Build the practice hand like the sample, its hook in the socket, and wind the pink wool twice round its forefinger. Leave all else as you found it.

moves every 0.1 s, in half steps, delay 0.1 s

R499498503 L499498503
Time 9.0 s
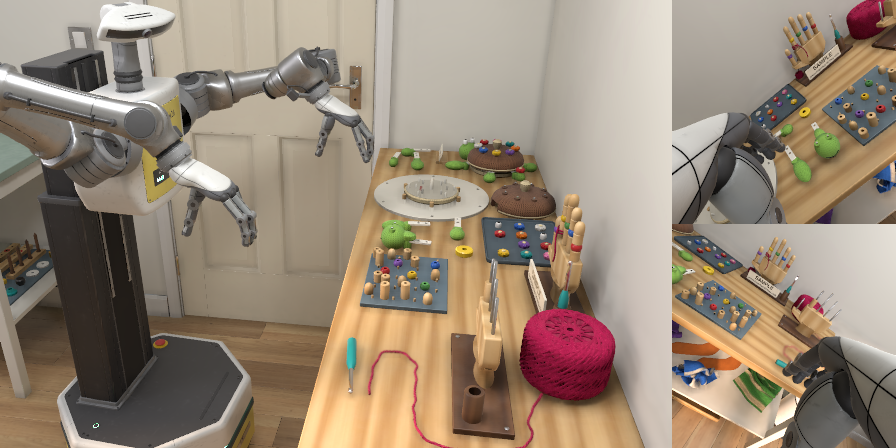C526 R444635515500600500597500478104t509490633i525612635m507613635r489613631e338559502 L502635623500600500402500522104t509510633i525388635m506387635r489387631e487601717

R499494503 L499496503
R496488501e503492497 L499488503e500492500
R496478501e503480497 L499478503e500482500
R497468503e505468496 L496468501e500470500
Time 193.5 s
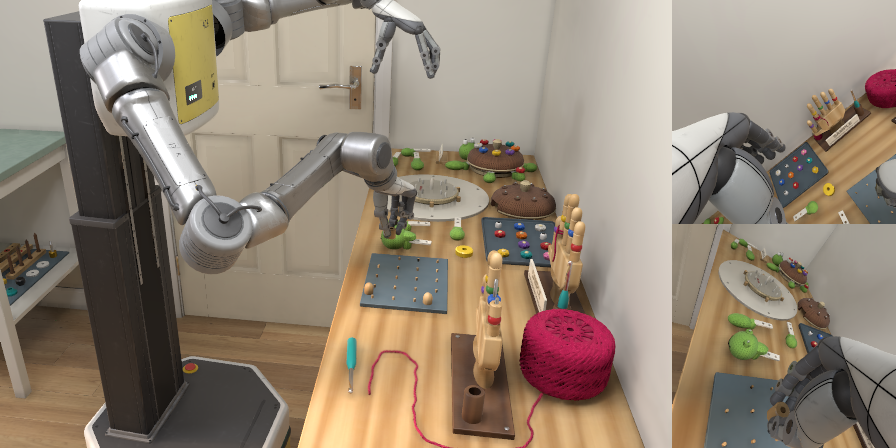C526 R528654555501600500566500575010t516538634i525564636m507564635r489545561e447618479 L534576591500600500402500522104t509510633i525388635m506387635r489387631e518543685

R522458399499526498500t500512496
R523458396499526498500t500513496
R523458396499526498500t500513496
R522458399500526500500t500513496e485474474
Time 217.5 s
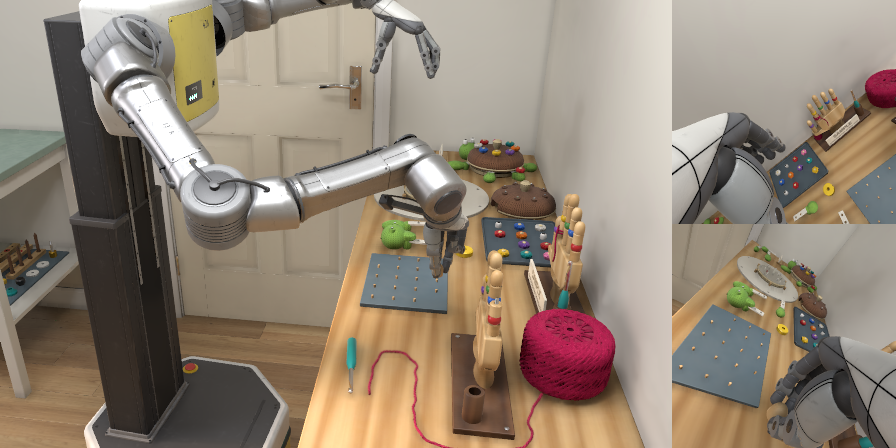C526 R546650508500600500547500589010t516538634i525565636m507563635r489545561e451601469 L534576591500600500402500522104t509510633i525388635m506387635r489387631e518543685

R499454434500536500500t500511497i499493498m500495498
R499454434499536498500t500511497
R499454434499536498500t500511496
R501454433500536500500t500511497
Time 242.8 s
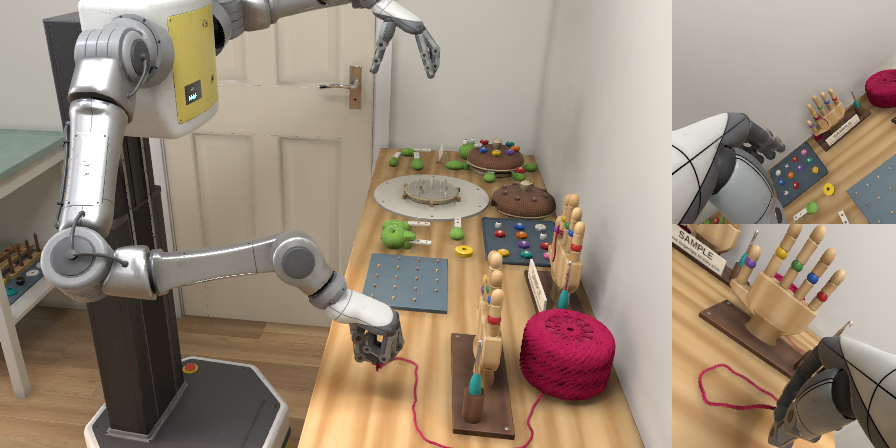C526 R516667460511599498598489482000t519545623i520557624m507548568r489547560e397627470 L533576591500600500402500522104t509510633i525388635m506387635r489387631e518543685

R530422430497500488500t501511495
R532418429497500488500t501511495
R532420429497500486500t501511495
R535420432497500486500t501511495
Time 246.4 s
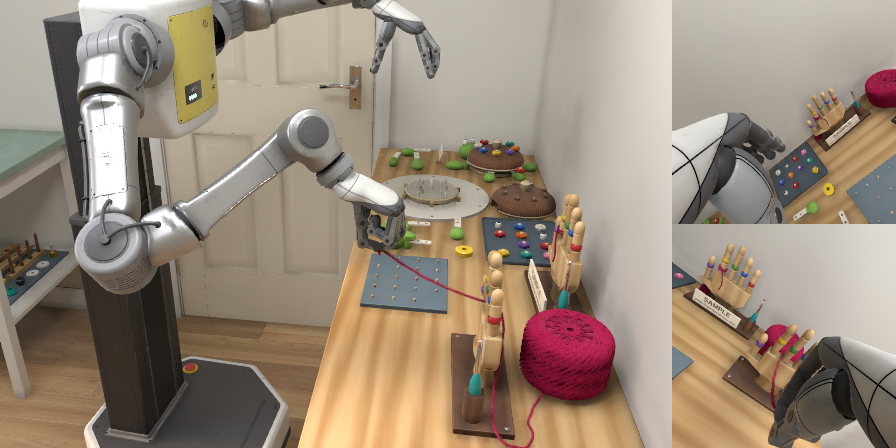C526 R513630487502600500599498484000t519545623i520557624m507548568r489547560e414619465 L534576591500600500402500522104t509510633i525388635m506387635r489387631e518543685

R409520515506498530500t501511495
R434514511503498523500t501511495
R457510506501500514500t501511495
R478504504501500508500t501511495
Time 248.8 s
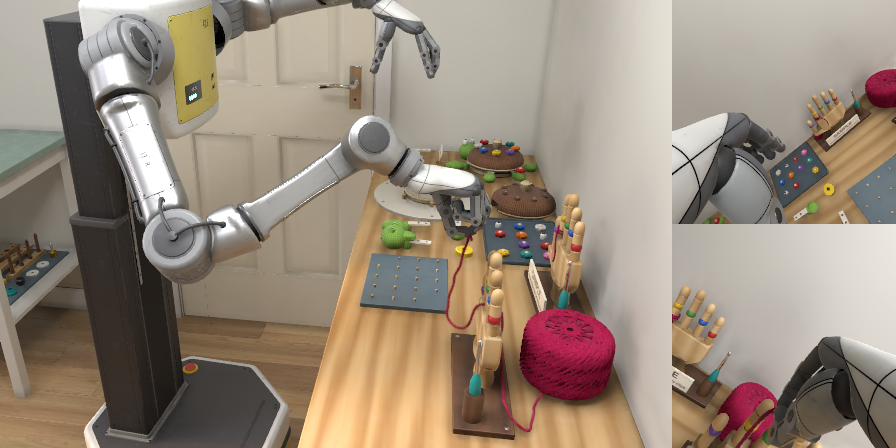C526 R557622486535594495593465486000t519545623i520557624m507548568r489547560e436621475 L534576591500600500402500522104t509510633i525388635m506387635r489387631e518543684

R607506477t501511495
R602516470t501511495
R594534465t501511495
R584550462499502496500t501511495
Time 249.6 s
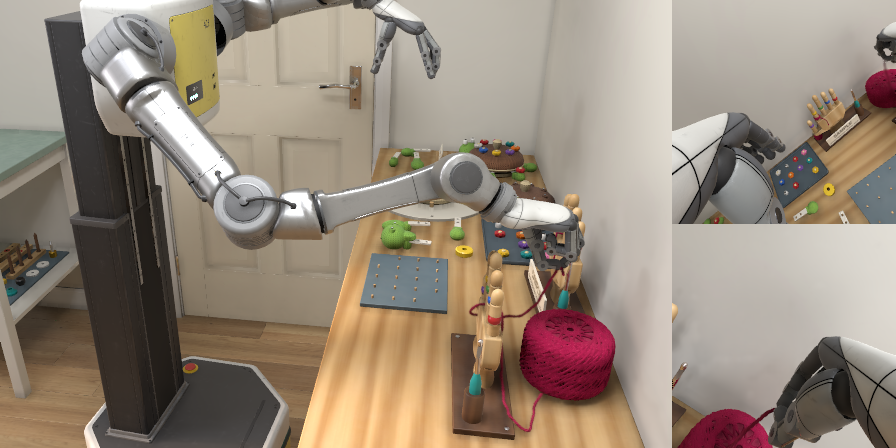C526 R589631475536593494592463485000t519545623i520557624m507548568r489547560e461611485 L534577591500600500402500522104t509510633i525388635m506387635r489387631e518543685

R405446514t501511495
R393460517t501511495
R390482520t501511495
R390494520t501511495
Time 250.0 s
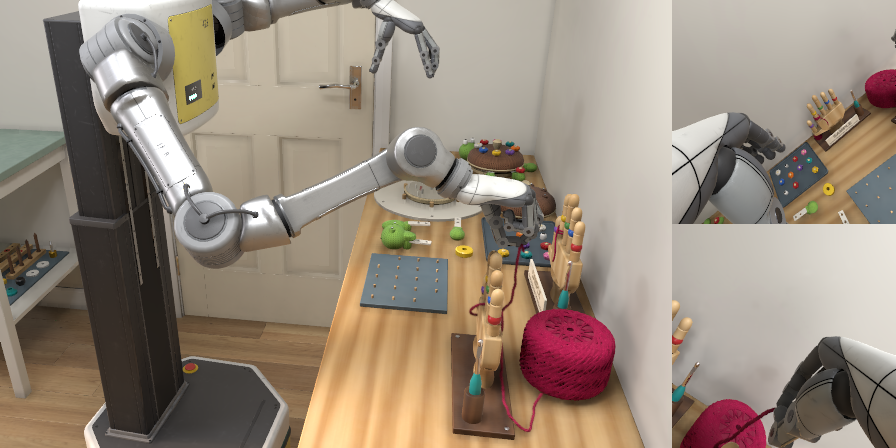C526 R570622478538592493591462485000t519545623i520557624m507548568r489547560e448615477 L533576591500600500402500522104t509510633i525388635m506387635r489387631e518543685

R387504519502500506500t501511495
R387510519503498512500t501511495
R389518519503498518500t501511495
R392526520505500524500t501511495
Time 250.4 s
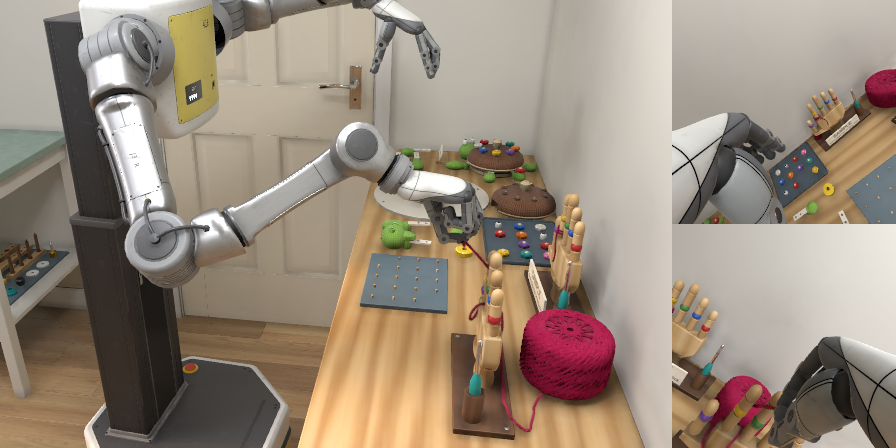C526 R547623482534594494593466485000t519545623i520557624m507548568r489547560e430621471 L534576591500600500402500522104t509510633i525388635m506387635r489387631e518543685

R393530519504500526500t501511495
R393532519505500528500t501511495e442488474
R393532519505500528500t501511495
R393532519505500528500t501511495
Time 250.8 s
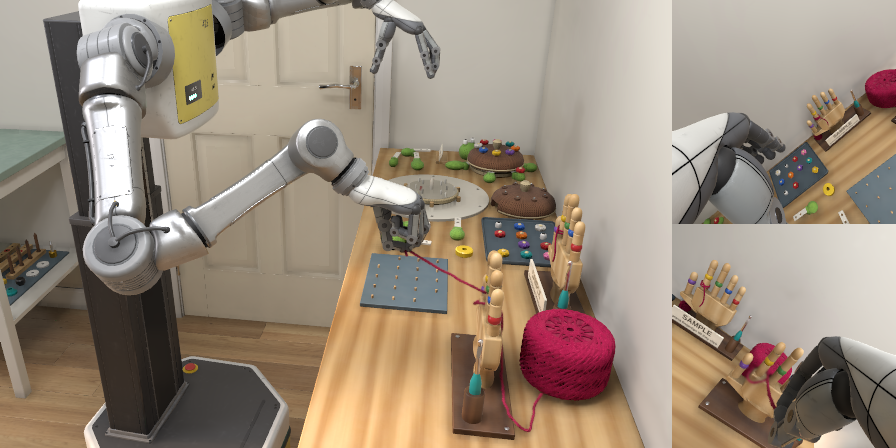C526 R524630485517598497597483484000t519545623i520557624m507548568r489547560e416621467 L534577591500600500402500522104t509510633i525388635m506387635r489387631e518543685

R392532520506500530500t501511495
R396532520505500528500t501511495
R449516514t501511495
R516494507500500500500t501511495
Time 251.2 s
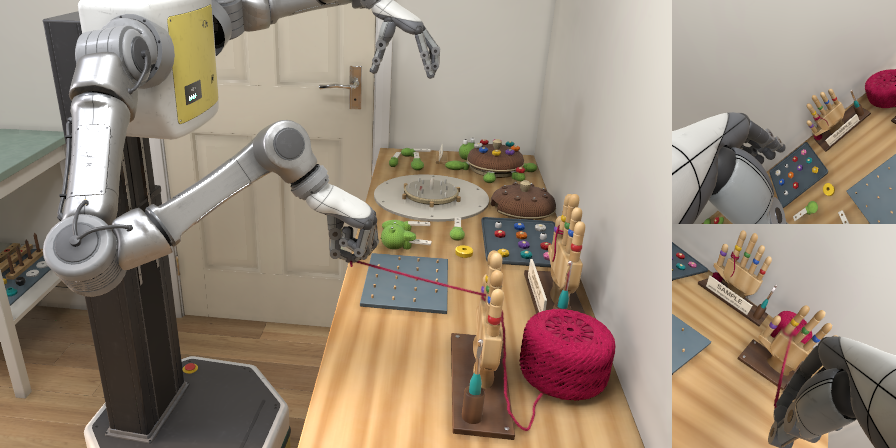C526 R503636489499600500599501484000t519545623i520557624m507548568r489547560e402619463 L533576591500600500402500522104t509510633i525388635m506387635r489387631e518543685

R567478501499500486500t501511495
R592470500496500478500t501511495
R601466499495500476500t501511495
R603464498496498474500t501511495
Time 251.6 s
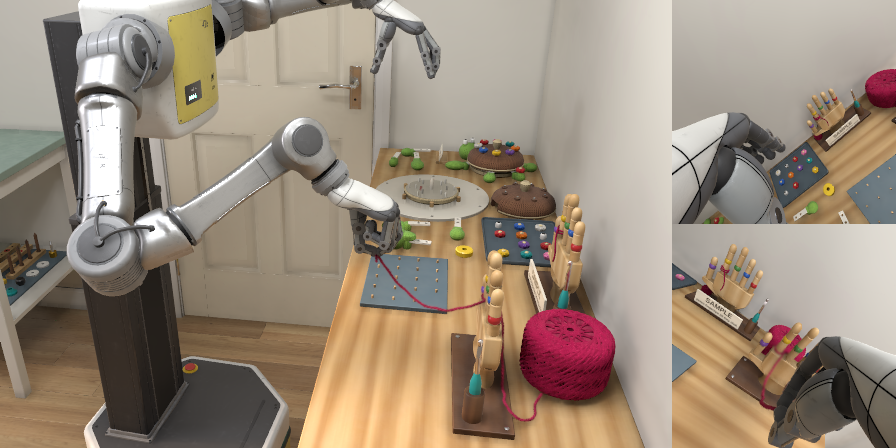C526 R518632489510600498598490484000t519545623i520557624m507548568r489547560e410620465 L534577591500600500402500522104t509510633i525388635m506387635r489387631e518543684

R602464496495498472500t501511495
R600466497495500472500t501511495
R602468496496502474500t501511495
R606472496495500476500t501511495
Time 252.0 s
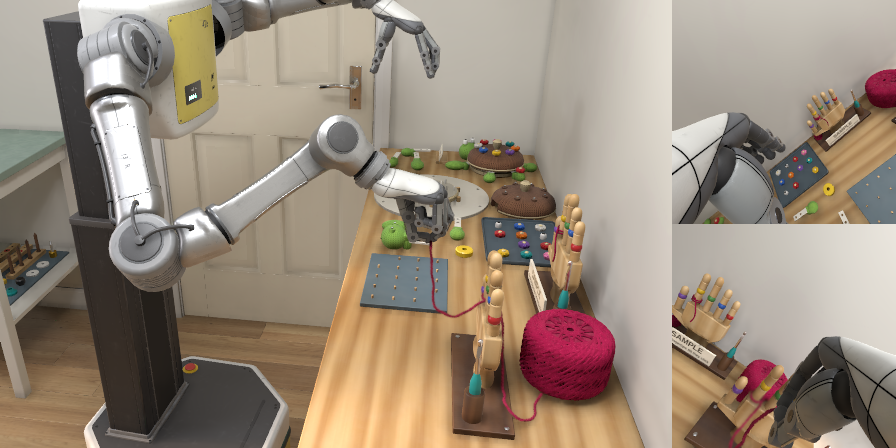C526 R540625487527596496595472485000t519545623i520557624m507548568r489547560e424621469 L533576591500600500402500522104t509510633i525388635m506387635r489387631e518543684

R607482494495500483500t501511495
R608490491t501511495
R609498482t501511495
R608504474t501511495
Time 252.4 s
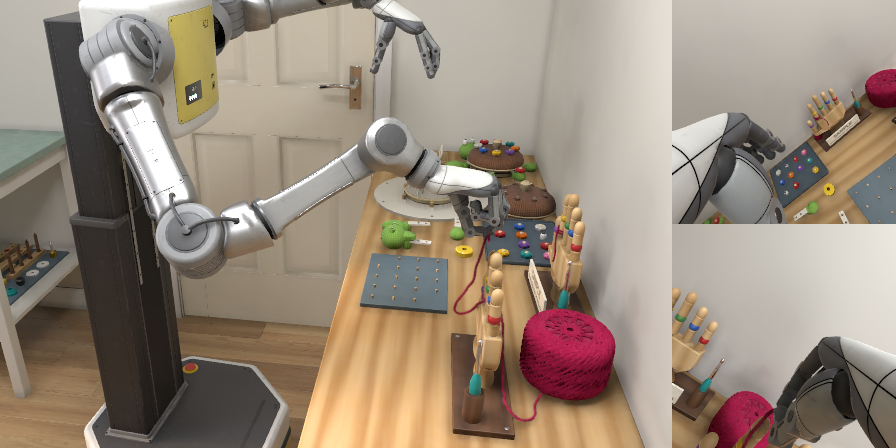C526 R564622486536593494592464486000t519545623i520557624m507548568r489547560e440620475 L534576591500600500402500522104t509510633i525388635m506387635r489387631e518543684

R599524467t501511495
R588544463t501511495
R572554465t501511495
R554544468t501511495
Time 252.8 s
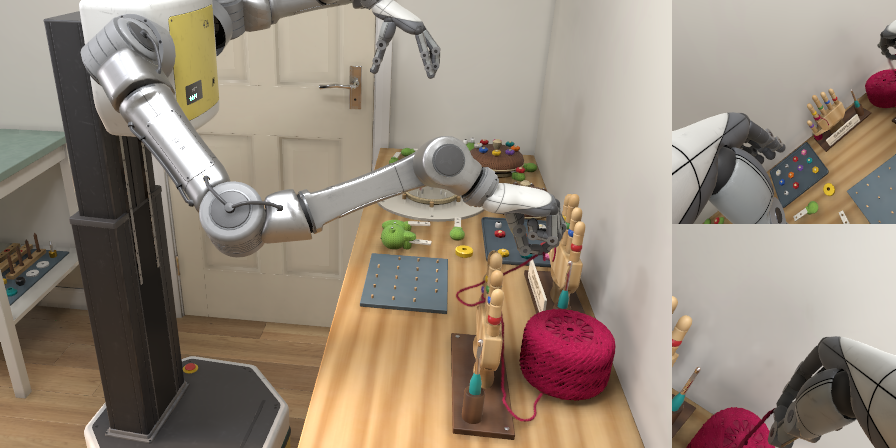C526 R585629478536593494592464486000t519545623i520557624m507548568r489547560e456613482 L534576591500600500402500522104t509510633i525388635m506387635r489387631e518543684

R506504483t501511495
R451458502t501511495
R410440512t501511495e437516454
R396448516t501511495e428518454
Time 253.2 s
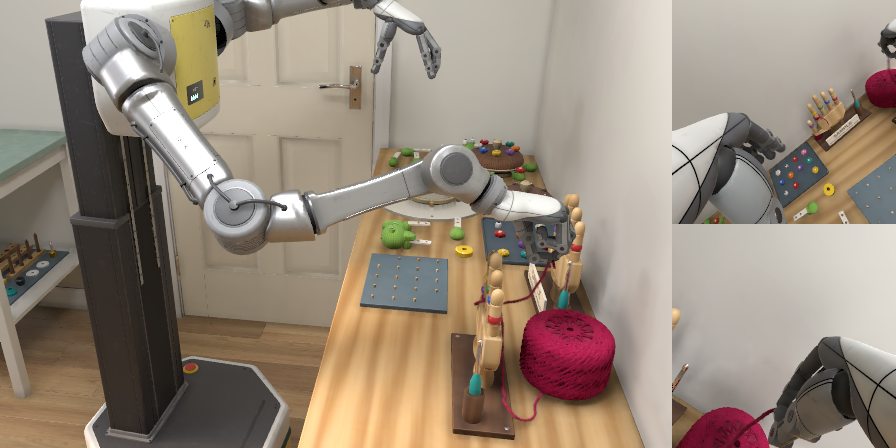C526 R583627476537593494592463486000t519545623i520557624m507548568r489547560e458612482 L534577591500600500402500522104t509510633i525388635m506387635r489387631e518543685

R391470518t501511495e422524462
R389492519t501511495e417528471
R387506519501500504500t501511495e412528475
R387516519502500506500t501511495e414524478
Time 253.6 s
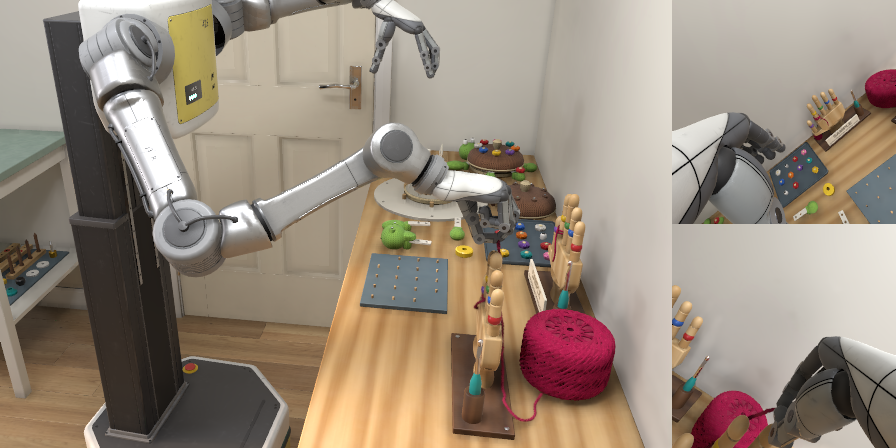C526 R561622479537593493591462486000t519545623i520557624m507548568r489547560e440617473 L533576591500600500402500522104t509510633i525388635m506387635r489387631e518543685

R392530520503500512500t501511495
R397544517504498516500t501511495
R402552518504498520500t501511495
R403558517504500520500t501511495
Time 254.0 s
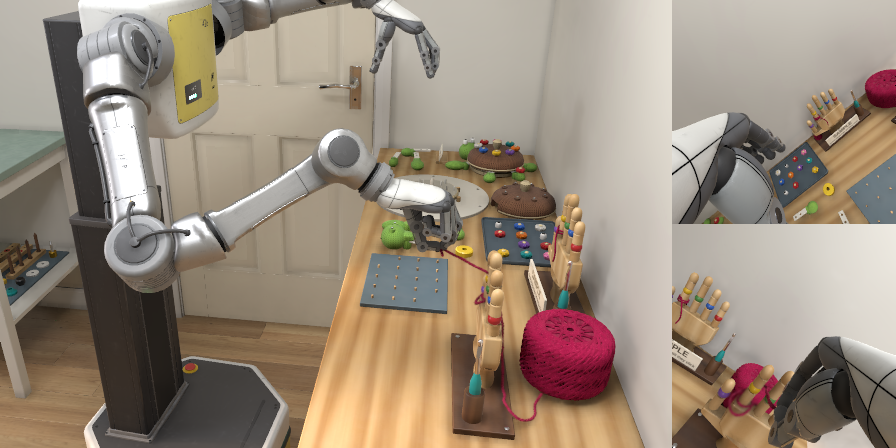C526 R538629483530595495594469485000t519545623i520557624m507548568r489547560e422622469 L533576591500600500402500522104t509510633i525388635m506387635r489387631e518543685

R406558518504500520500t501511495
R408554517504500520500t501511495
R425542513502500516500t501511495
R450530509503500512500t501511495
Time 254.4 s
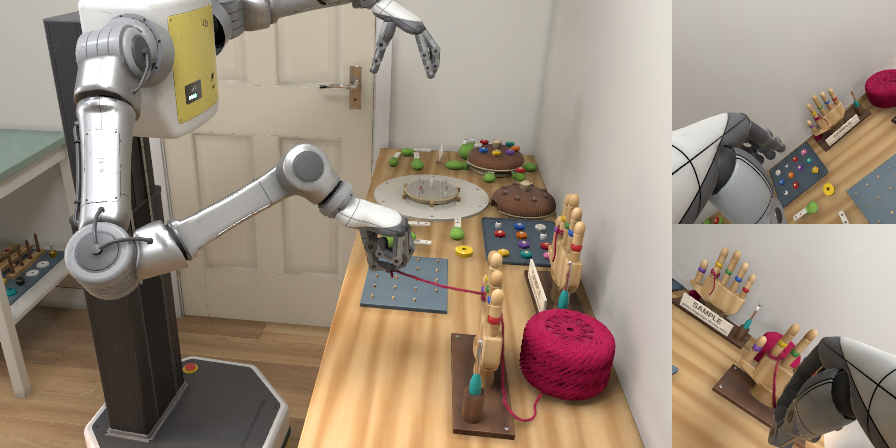C526 R519640486518598497597482484000t519545623i520557624m507548568r489547560e407625468 L533576591500600500402500522104t509510633i525388635m506387635r489387631e518543685

R472516505501500508500t501511495
Rt501511495
R497500503t501511495
Rt501511495
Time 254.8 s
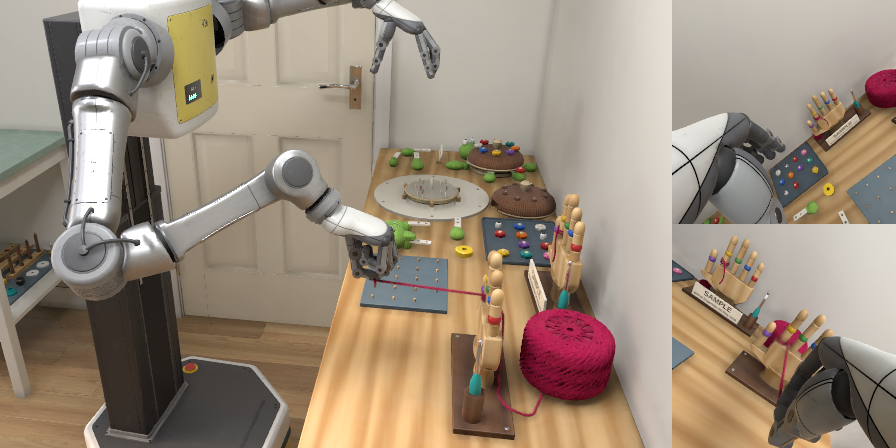C526 R514643487514599498598486484000t519545623i520557624m507548568r489547560e402625468 L534576591500600500402500522104t509510633i525388635m506387635r489387631e518543685

Rt501511495
Rt501511495
R501506502t501511495
R506528500499500498500t501511495
R514552499t501511495
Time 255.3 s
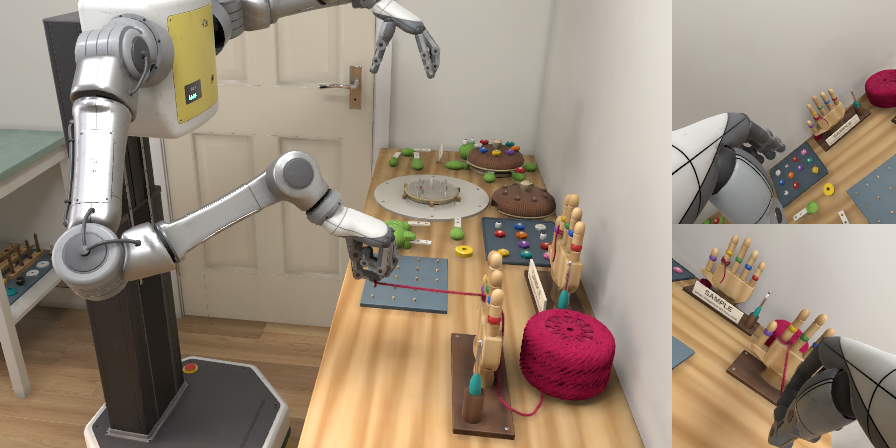C526 R515645487514599498598486484000t519545623i520557624m507548568r489547560e402625468 L533576591500600500402500522104t509510633i525388635m506387635r489387631e518543685

R523574497500500496500t501511495
R526584496t501511495
R527580498499500496500t501511495
R527570498t501511495
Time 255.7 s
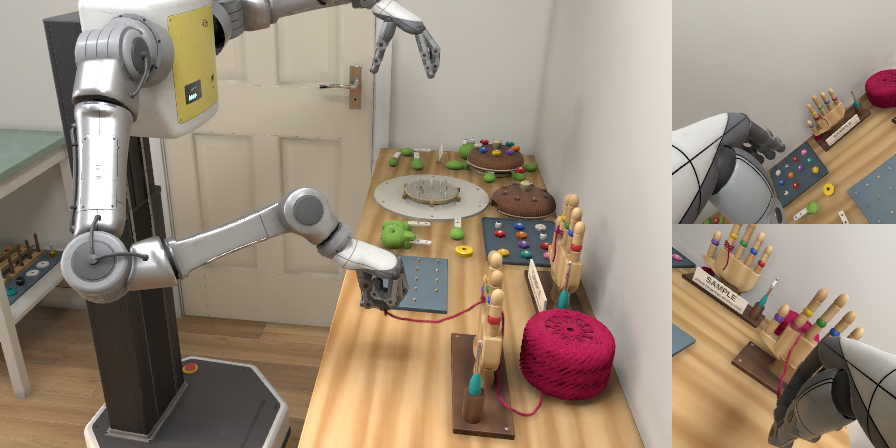C526 R520661486515599498598485485000t519545623i520557624m507548568r489547560e402630474 L534576591500600500402500522104t509510633i525388635m506387635r489387631e518543685

R527560498t501511495
R526552496t501511495
R525544497t501511495
R519532499499500498500t501509496i502492495m500500501r500499500
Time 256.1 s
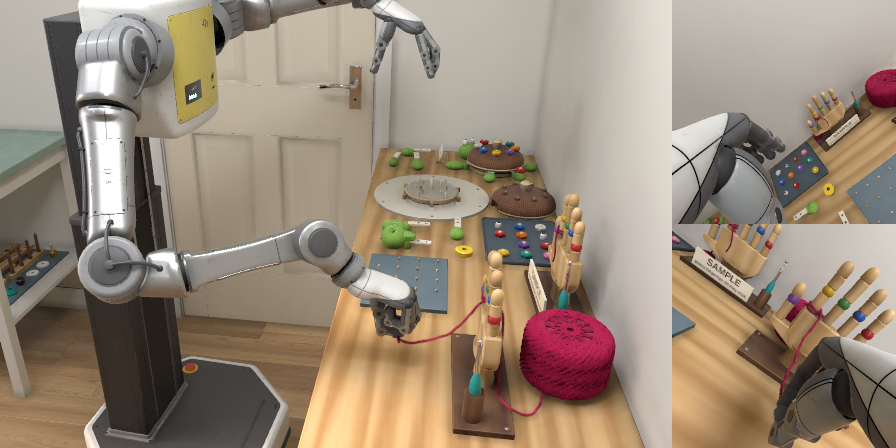C526 R526673485516599497598484485000t519545623i520557624m507548568r489547560e406635479 L534576591500600500402500522104t509510633i525388635m506387635r489387631e518543685

R509514501t499500498i500500498m500501503r500498504
Rt498489499i498511499m500497508r500497508
Rt497484500i497515500m500499508r500500508
Rt498486500r500499506
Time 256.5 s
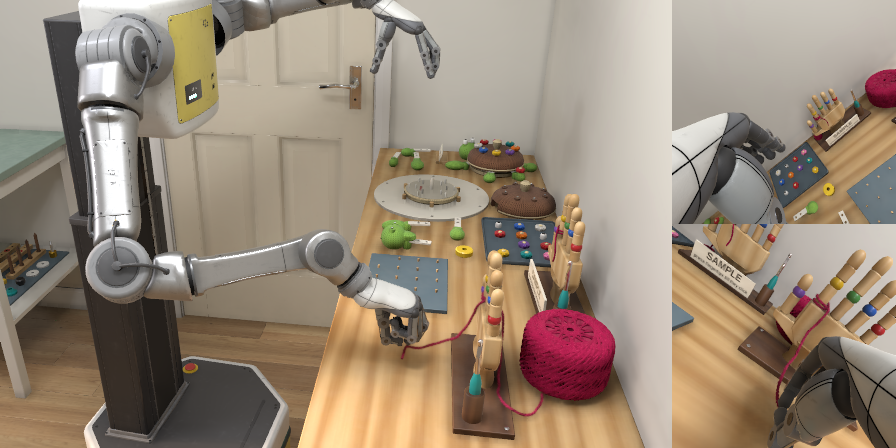C526 R528677485516599497597483485000t518539622i519563623m507547574r489544566e408636481 L534576591500600500402500522104t509510633i525388635m506387635r489387631e518543685

Ri499506500m500500502r500499504
Rm500500502
Rm500500503
hold
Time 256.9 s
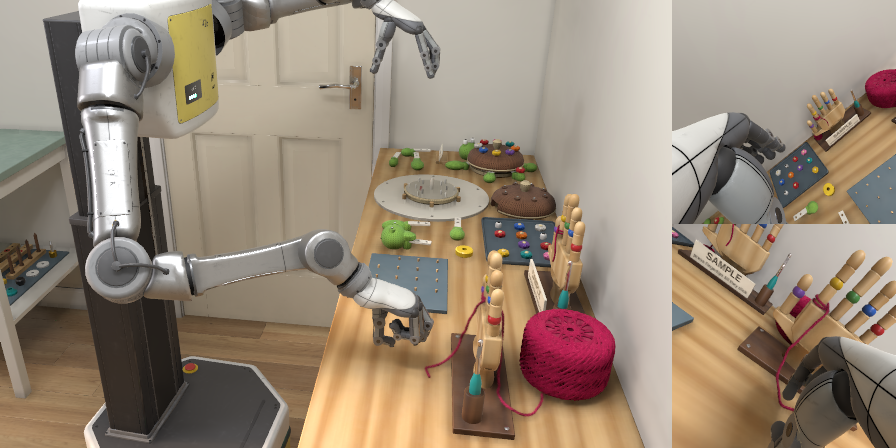C526 R528676485517599497597483485014t516529622i518572624m507547578r489543571e407636481 L534576591500600500402500522104t509510633i525388635m506387635r489387631e518543685

hold
hold
R494476502t499497500i499504500
R490454502t499493500i499507500
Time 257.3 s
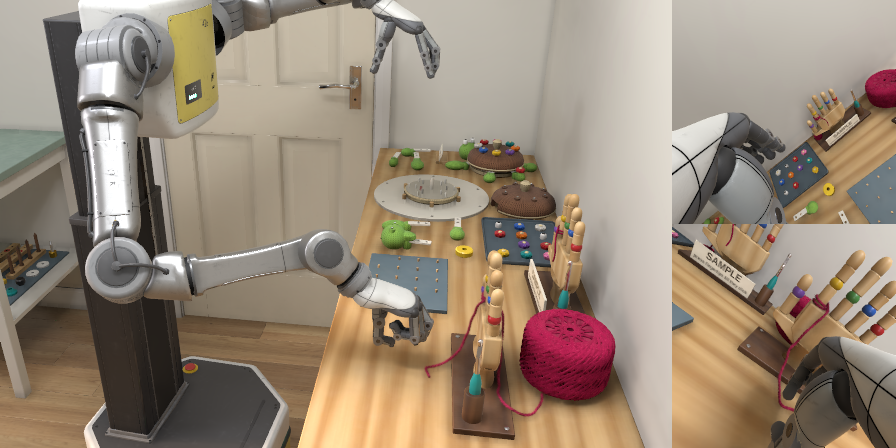C526 R528676485516599497597483485015t516529622i518572624m507547580r489543571e407636481 L534576591500600500402500522104t509510633i525388635m506387635r489387631e518543685

R483430496499500498500t498490500i499510500
R477416490500500496500t498489504i499510504e489470461
R470412478500500494500t498490507i500511507
R463416467499500492500t498492507i500508507
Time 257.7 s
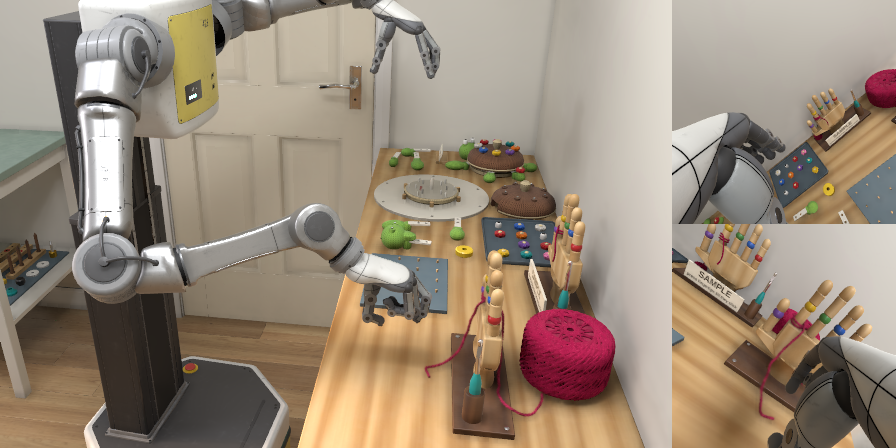C526 R525661483519598497597481485033t514517625i516585626m507547580r489543571e405632476 L534577591500600500402500522104t509510633i525388635m506387635r489387631e518543685

R459422456499500492500
R457426452498500490500t499497501
R458430454498500490500t500499500
R461436457498500490500
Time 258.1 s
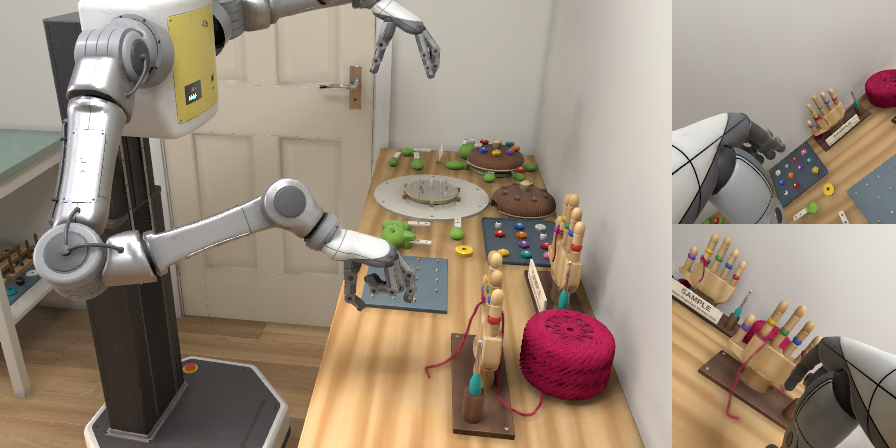C526 R517645473526597496595474485042t512511630i516591632m507547580r489543571e396624467 L533576591500600500402500522104t509510633i525388635m506387635r489387631e518543685

R470450469499500492500
R481466480
R490482491499500498500
Rt500500501
